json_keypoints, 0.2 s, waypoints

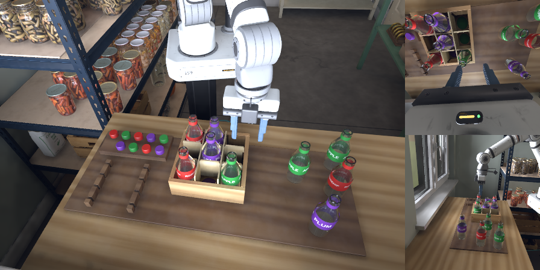R 638 108 241, 0 0 -100, 22 98 0, 50. Camera 1067 11 702, -69 -1 -73, 4 100 -5
{"arm": {"points": [637.5, 107.9, 360.7, 630.0, 73.8, 240.8, 645.4, 141.9, 240.7]}}

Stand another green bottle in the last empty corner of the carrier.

{"arm": {"points": [630.1, 158.0, 360.3, 622.6, 123.8, 240.3, 637.7, 191.9, 240.2]}}
